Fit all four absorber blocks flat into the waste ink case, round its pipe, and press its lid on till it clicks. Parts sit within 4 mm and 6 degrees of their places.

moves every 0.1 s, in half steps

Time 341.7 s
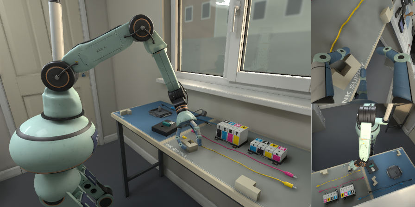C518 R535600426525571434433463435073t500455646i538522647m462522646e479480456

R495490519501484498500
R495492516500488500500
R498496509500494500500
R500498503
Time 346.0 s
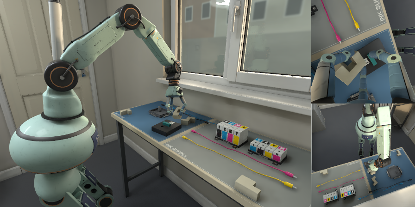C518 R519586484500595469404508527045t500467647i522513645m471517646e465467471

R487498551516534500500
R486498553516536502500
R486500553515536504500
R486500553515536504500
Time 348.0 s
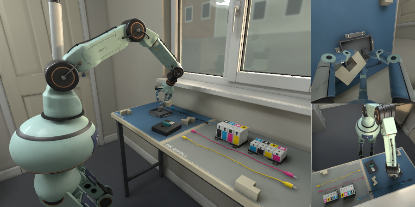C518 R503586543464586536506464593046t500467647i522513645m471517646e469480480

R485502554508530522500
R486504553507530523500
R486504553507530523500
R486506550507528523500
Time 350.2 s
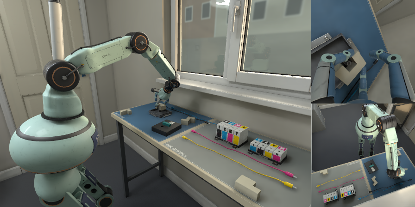C518 R498595562460573555545463582046t500467647i522513645m470517646e471493487

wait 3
R498504499
R498510499500498500500
R500512500
R500510500
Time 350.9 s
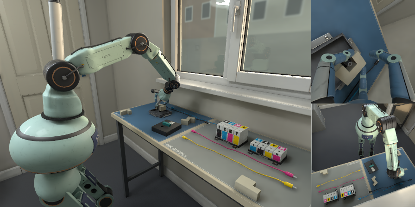C518 R498596562459573554544463582046t500467647i522513645m470517646e471494487

R500510500
R500510500
R500510500
R500508503
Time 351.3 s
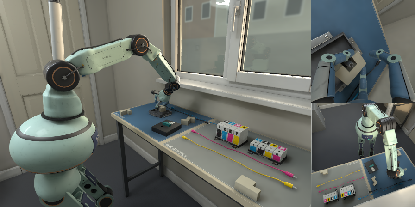C518 R498599562459573554544463582046t500467647i522513645m470517646e472496487

R500508503
R500508503
hold
hold
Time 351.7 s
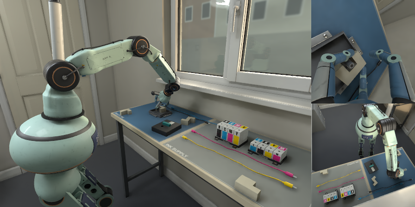C518 R498600563459573554544463582046t500467647i522513645m470517646e472497488

hold
Rt500503499m503497499
R500498500t500499500m501500500
R500496500t500498500i502501500m498501500
R500496500t500496500i504502500m496502500
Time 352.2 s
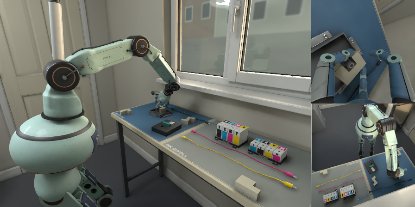C518 R498599563459573554544463582049t500465647i523513645m469518647e472497488

R500496500t500493500i510506501m493504500
R500496500i510506501m494503500
Ri509505501m498501500
Rt500499500i505503501
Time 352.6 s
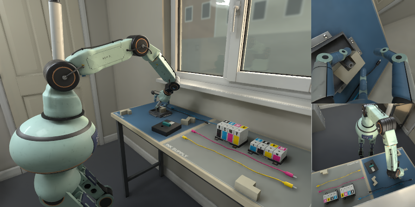C518 R498599563459573554544463582065t500459647i533519646m464521646e472497488

hold
Ri502501501
R500496500
R501474498
R503452493499502502500
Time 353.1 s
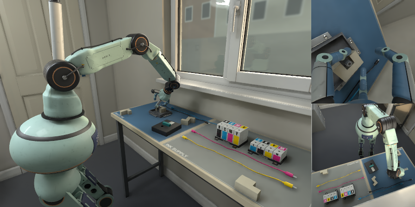C518 R498595562460573554544463582066t500459647i535521647m464521647e471495487

R513454464496508505500
R524468432495516509500t500494500i505503500m495503500
R530480414494522511500t500483500i515509500m485509500
R534486409494522511500
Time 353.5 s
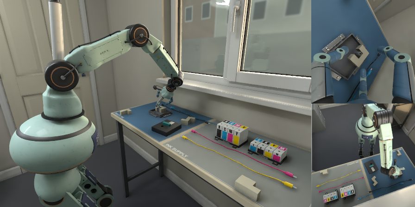C518 R503589548462573557557469577086t500448647i544526647m456526647e473485479

R534490407494522511500
R532494408494524511500m496502500
R534494407494524511500
R535496405494526511500
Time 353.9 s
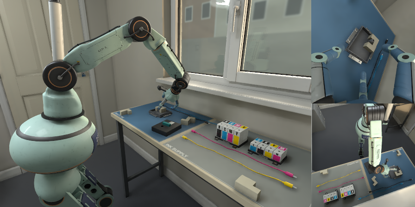C518 R511587527467572561572477566100t500442647i550529647m450529647e476480467

R535496405495526509500
R535496402497526507500
R535496402498526506500
R536498401498528506500
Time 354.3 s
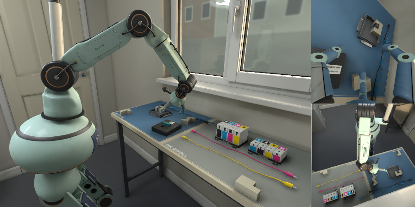C518 R519586506477572565585482550100t500442647i550529647m449529647e478476454

R535500402498528506500
R537498399496528505500
R537498396498528503500
R537498399498528503500
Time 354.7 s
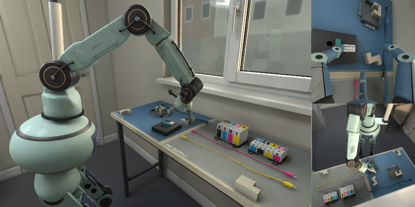C518 R527586483489572568594486530100t500442647i550529647m449529647e479475442

R537500399499528502500
R536500401500528500500
R534500399500528500500
R536500398498526499500
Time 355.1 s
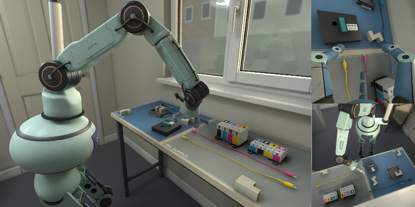C518 R535586461503572569599487510100t500442647i550529647m449529647e479475429

R537500399498526499500
R536500401500526497500
R536502401498524496500
R536502403498524496500
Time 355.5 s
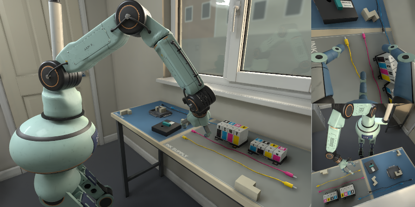C518 R544586439517572567598485492100t500442647i550529647m449529647e478476417

R536500403498524493500
R536502401498522493500
R533502404498520493500
R535502402498520493500
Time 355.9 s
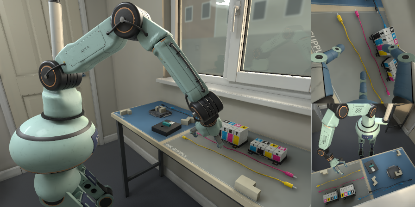C518 R552586418530572563595480477100t500442647i550529647m449529647e477480407

R536502403496520492500
R535502405497520490500
R534504407497520490500
R534506407496518489500
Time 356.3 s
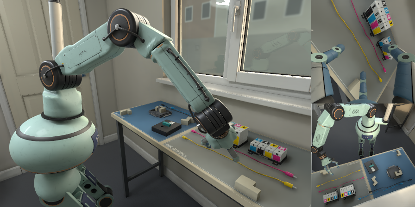C518 R559587397543570556590474464100t500442647i550529647m449529647e476486398

R534506409496516489500
R534506409496516489500
R533508411494514488500
R531512417494514488500
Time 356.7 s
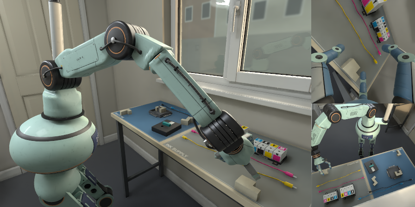C518 R567588377554568549583465456100t500442647i550529647m449529647e475494389

R521526442496510492500
R511534473497504495500
R505524491498502496500
R501508498
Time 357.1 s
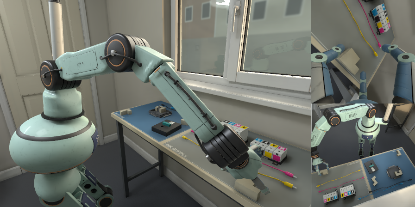C518 R569593371558567546580462454100t500442647i550529647m449529647e476502385

hold
hold
hold
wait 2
R501512493
